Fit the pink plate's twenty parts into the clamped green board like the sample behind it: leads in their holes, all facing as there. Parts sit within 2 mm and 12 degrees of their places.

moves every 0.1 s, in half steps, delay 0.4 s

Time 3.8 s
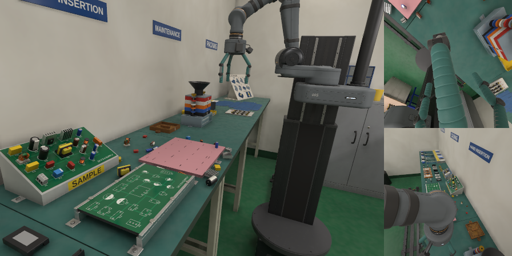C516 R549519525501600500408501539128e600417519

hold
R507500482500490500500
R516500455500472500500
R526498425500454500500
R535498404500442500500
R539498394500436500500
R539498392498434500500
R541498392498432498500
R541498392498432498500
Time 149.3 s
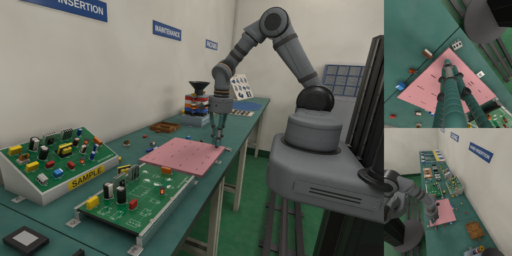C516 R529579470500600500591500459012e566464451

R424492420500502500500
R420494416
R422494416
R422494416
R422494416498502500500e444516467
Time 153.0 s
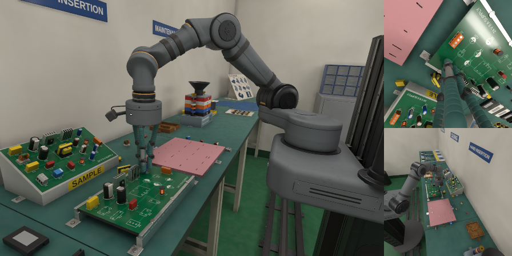C516 R466576400500600500586500449017e518477417

R496468510
R489470523500502500500
R474480551500506500500
R464492580500508500510
R459498598500510500500
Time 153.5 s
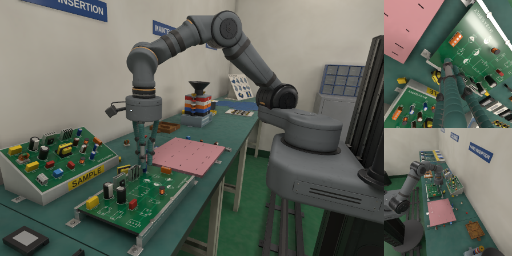C516 R467572401500600500586500450017e518476417

R455500600500510500500
R455500598500510500500e466532548
R455500600500510500500
R457500602502510500500
R455502600502510502500
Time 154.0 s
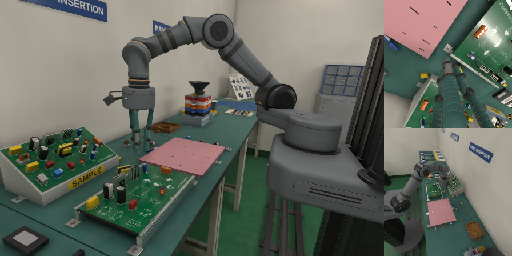C516 R458568419500600500583500444027e515476425

R455502598502510502500
R457500600500510502500
R456502594500510502500
R460508586502510500500
R473520561
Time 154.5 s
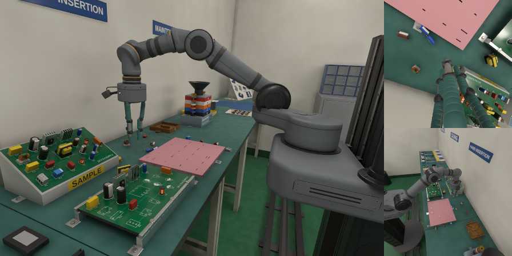C516 R445568446501600500577499436027e504485438

R486530535502504502500
R493522516
hold
hold
hold
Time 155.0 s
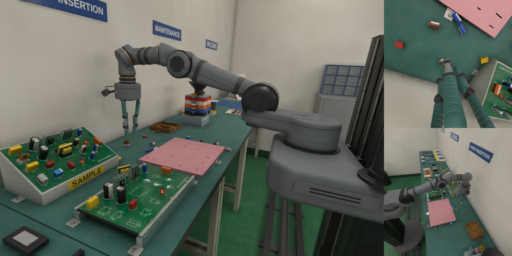C516 R436571466501600499572498431027e490500446

R490512502
R482526503
R484538499
R494538498
R502524502
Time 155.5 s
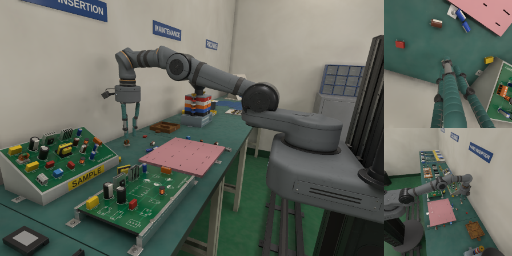C516 R435573468500600499572500430027e490503447

R500510502
hold
hold
hold
R500500502500500500487
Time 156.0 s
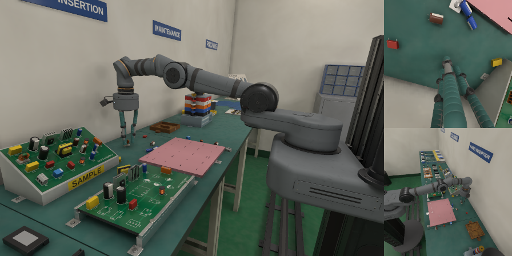C516 R433581468500600500572499430027e487510446

hold
hold
hold
hold
hold
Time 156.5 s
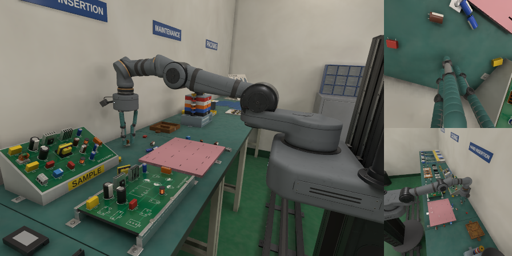C516 R432581468500600500572500430024e487510446

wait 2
R500494500
R502486500
R508476494e510480504
R517472487e522464507
R535478476e542434504
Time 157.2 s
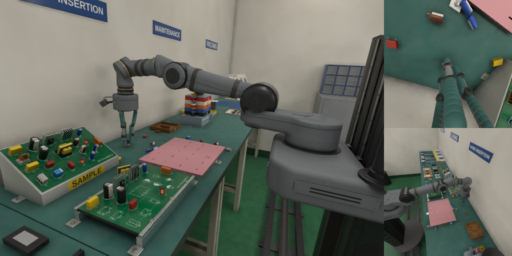C516 R432582468500600500572500430018e487510446

R550488462e558418497
R562494451
R573496440
R583498434498500498500
R587498432
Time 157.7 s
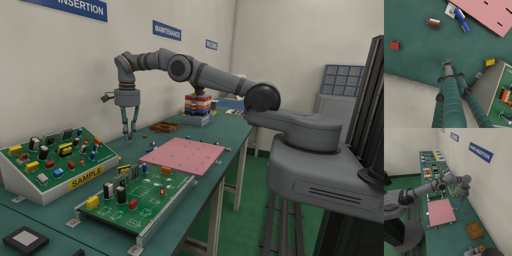C516 R436576465500600500572500430018e492501447

R587500432
R583500434
R571504445
R548514462
R525522479
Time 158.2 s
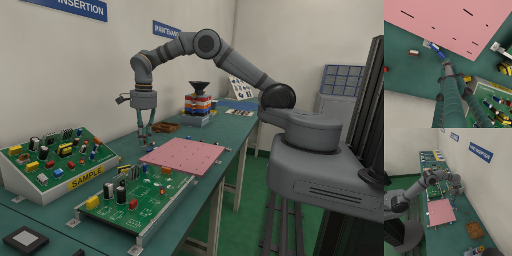C516 R456575450499600501572501430017e513482442

R510518492
R502508498
hold
hold
R500504500500500498510
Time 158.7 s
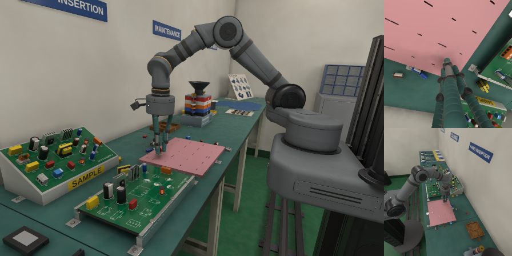C516 R472577438500600500572500430017e524475437

R500504500500500498504
hold
hold
R500494500
R500480500
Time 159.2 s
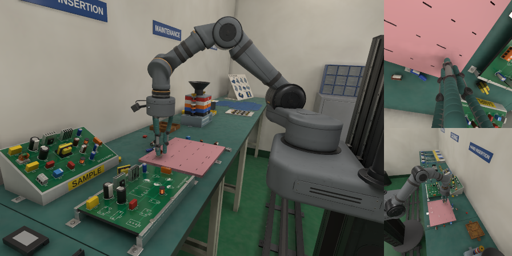C516 R473578438501600500572499430020e524476437

R500470500500500500505
R502470500
R506476500
R512480499
R514486499
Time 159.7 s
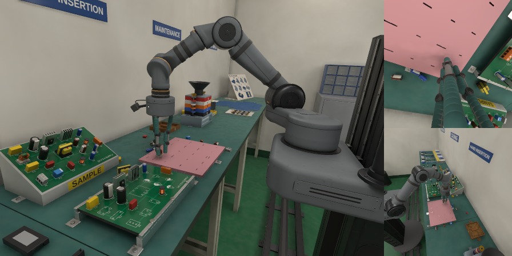C516 R473577438501600500572499430022e524475437

R508492500
R502498500500500500500
hold
hold
R492514500500506500500
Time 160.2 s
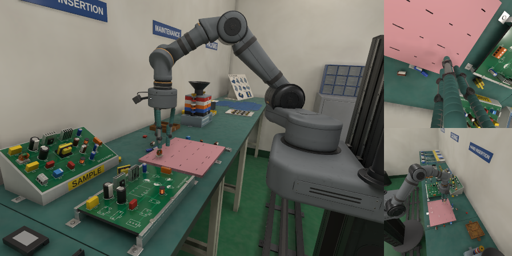C516 R475570438501600500572499430027e528471437

R484528503500510500500e484526503
R486538503e484528503
R496536500
R500524500
R500512500500500502500
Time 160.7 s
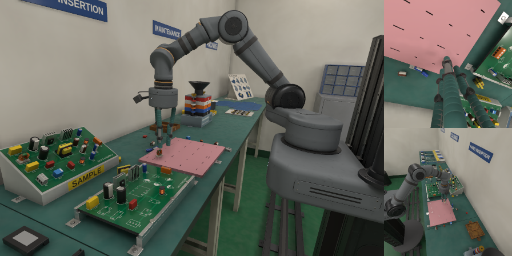C516 R475571438501600500571499429027e527472437

hold
hold
hold
R500500500500500500487
hold
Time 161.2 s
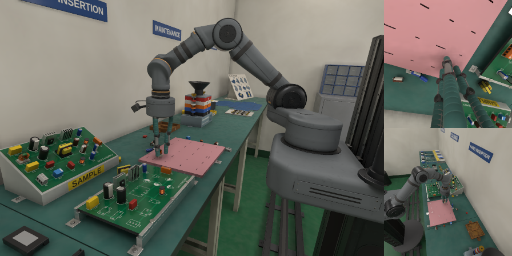C516 R473579438501600500569500427027e524476437

hold
hold
hold
hold
hold
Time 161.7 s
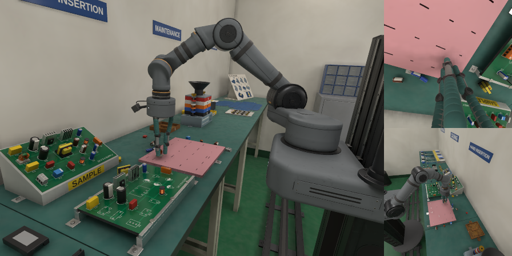C516 R473579438500600500569500427018e525476437

hold
R500494500
R500484500
R500466500
R500452498
R497436484500498500500
R492432464500496500500
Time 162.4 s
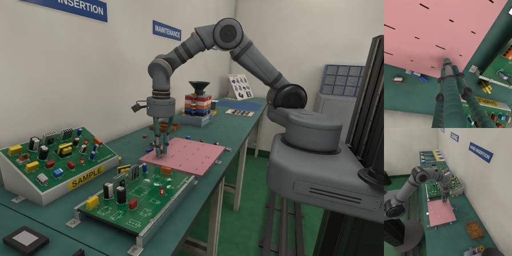C516 R473578438500600500568500427017e525476437

R483454429502490498500
R475484399502484498500
R472500383500484498500
R474502385500484500500
R477500387500484500500
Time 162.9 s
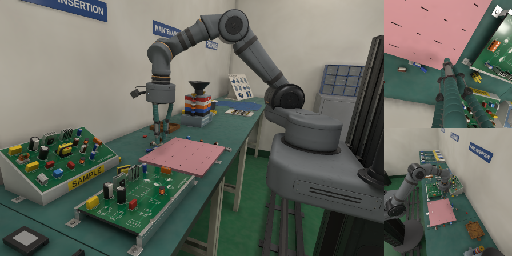C516 R472564434499600500569500428017e528470435

R474500385498484500500
R472500385498482500500e467522440
R475502387500482502500
R477500387500484502500
R474500385498484500500
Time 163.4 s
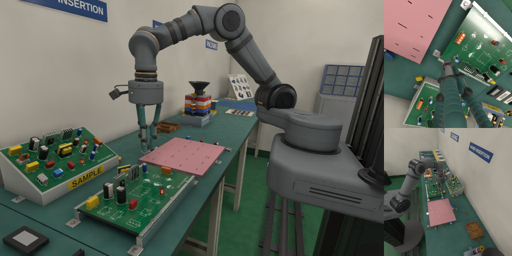C516 R466562405501600501579500439017e520471419

R473500387498484500500
R475504391500484502500
R482522413500488502500
R487540439500492500500
R491550470498496502500
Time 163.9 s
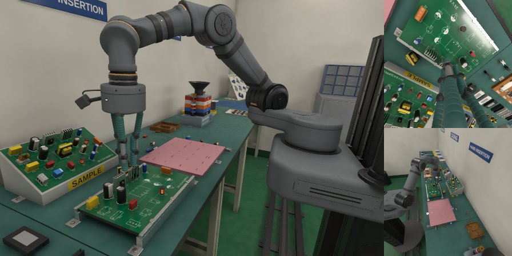C516 R460562374501600501588500452017e510477401

R498548490498498502500
R502528502
hold
hold
R500500500
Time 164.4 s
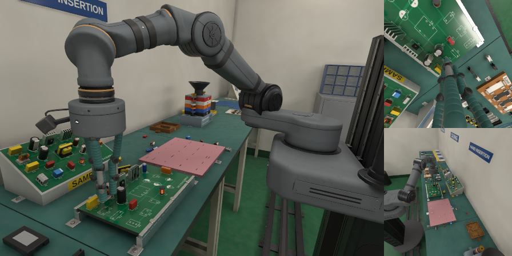C516 R455570353501600502592500461017e502484385

hold
R500502500
R498504500
R500504500
R500504500
R500504500
